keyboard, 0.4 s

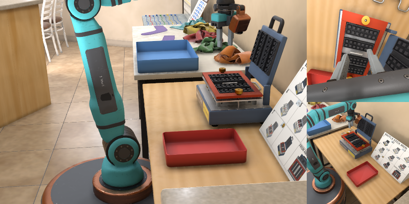R 274 371 1637, 0 100 0, 87 0 50, 42. Camera 639, -1 35 94, 100 3 0

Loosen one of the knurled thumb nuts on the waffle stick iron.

> d3 f49 w44 e36
